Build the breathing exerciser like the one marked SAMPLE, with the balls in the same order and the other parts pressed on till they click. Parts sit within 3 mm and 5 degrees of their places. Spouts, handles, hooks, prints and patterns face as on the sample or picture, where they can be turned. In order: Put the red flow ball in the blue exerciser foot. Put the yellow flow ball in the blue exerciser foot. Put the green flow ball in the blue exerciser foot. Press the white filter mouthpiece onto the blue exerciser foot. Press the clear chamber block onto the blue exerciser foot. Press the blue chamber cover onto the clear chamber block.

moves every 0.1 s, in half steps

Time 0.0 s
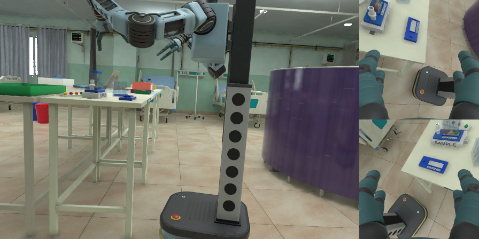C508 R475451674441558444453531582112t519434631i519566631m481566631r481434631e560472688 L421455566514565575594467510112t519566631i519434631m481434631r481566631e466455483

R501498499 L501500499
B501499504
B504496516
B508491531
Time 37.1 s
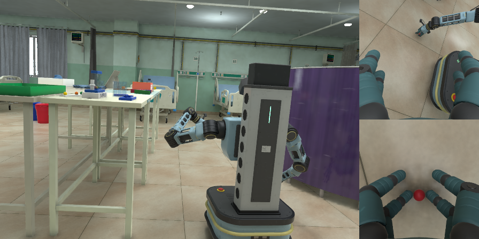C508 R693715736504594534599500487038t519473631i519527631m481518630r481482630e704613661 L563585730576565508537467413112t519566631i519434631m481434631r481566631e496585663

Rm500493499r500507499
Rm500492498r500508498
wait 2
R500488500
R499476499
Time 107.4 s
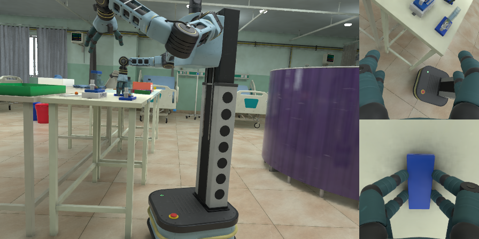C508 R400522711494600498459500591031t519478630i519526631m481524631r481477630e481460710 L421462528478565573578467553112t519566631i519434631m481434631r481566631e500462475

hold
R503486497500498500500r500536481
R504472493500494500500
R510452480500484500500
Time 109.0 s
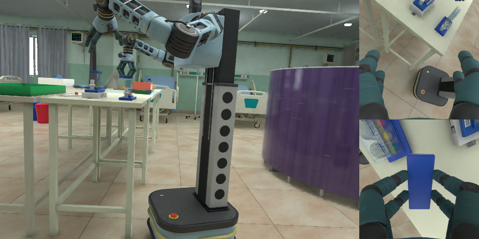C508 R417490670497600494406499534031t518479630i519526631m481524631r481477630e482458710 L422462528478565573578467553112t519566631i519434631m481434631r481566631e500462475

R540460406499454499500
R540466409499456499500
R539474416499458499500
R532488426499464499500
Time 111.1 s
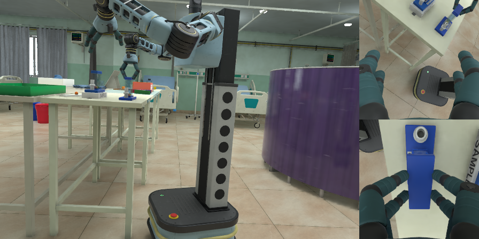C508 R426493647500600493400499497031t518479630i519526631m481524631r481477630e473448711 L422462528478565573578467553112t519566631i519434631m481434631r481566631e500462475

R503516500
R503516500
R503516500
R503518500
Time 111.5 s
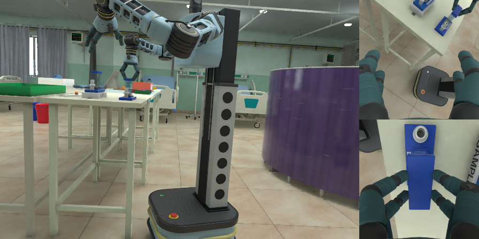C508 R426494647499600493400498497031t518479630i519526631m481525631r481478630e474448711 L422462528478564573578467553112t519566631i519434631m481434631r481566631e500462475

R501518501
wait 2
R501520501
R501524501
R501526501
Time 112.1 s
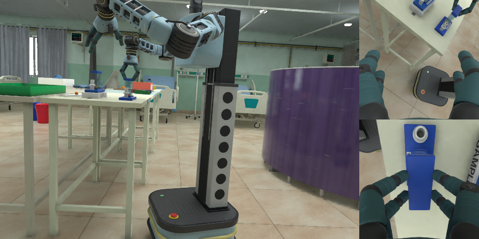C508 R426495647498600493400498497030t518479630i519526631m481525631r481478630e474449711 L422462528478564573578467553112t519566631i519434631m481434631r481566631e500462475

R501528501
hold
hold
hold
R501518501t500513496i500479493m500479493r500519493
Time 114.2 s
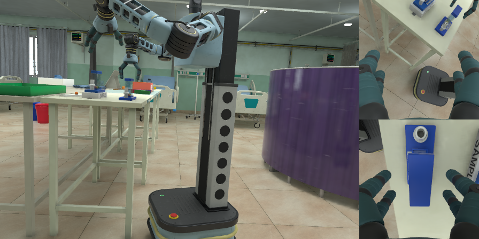C508 R426492648499600493400499497088t518447631i519551632m481551631r481449631e474449711 L421462528478565573578467553112t519566631i519434631m481434631r481566631e500462475

R537446501487516502500
R548448501482522502500
R540464501486516501500
hold
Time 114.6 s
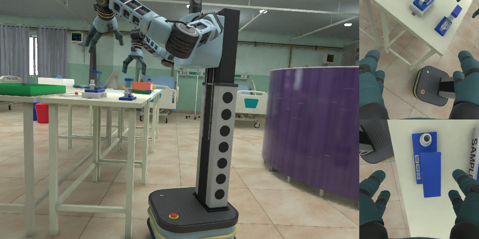C508 R433484648497599484400498508099t518442631i519558631m481558631r481443631e480457710 L422462528478565573578467553112t519566631i519434631m481434631r481566631e500462475

hold
hold
hold
hold
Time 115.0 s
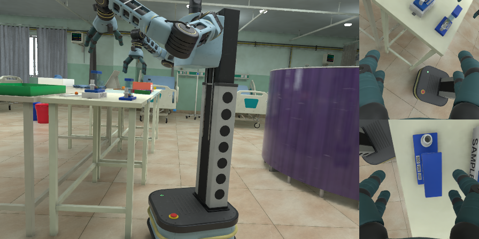C508 R433484647497599484400498508099t518442631i519558631m481558631r481442631e481458710 L421462528478565573578467553112t519566631i519434631m481434631r481566631e500462475

R505494513497504500500
R504488528494508500500e528514499
R505480554492516500500e552520499
R506472573489520500500e566518499
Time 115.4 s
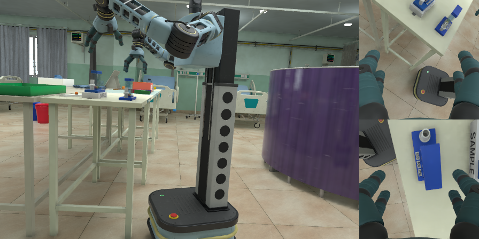C508 R433481653496598480401499514099t518442631i519558631m481558631r481442631e485461710 L421462528478565573578467553112t519566631i519434631m481434631r481566631e500462475

R508470583486524501500e573514497
R509470582487524502500e565512494
R507474572489522500500e549512494
R505478559492516500500
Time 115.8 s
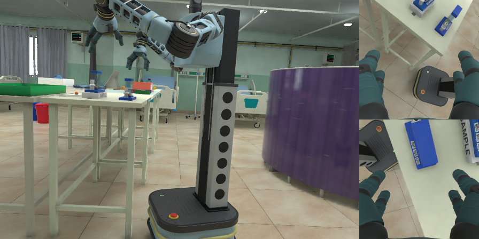C508 R434476666492596473404500528099t518442631i519558631m481558631r481442631e497464709 L422462528478565573578467553112t519566631i519434631m481434631r481566631e500462475

R505484542494512500500
R505490529497508500500e514496499
R504494517
R503496508500502500500
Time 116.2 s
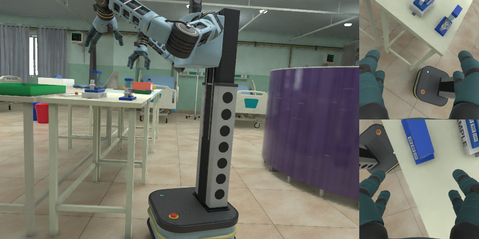C508 R435475671491595471405501532099t518442631i519558631m481558631r481442631e500464708 L422462528478565573578467553112t519566631i519434631m481434631r481566631e500462475

R501498501
hold
hold
hold
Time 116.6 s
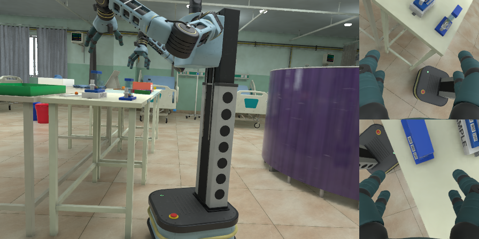C508 R435475672491595471405500532099t518442631i519558631m481558631r481442631e500464709 L421462528478565573578467553112t519566631i519434631m481434631r481566631e500462475

hold
hold
hold
hold
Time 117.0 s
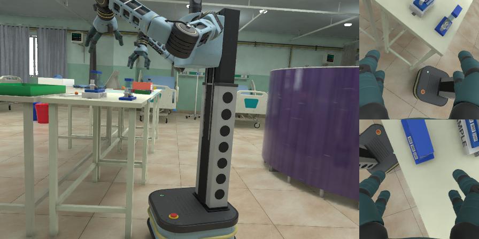C508 R435475671491595471405500532099t518442631i519558631m481558631r481442631e500464709 L422462528478565573578467553112t519566631i519434631m481434631r481566631e500462475

done
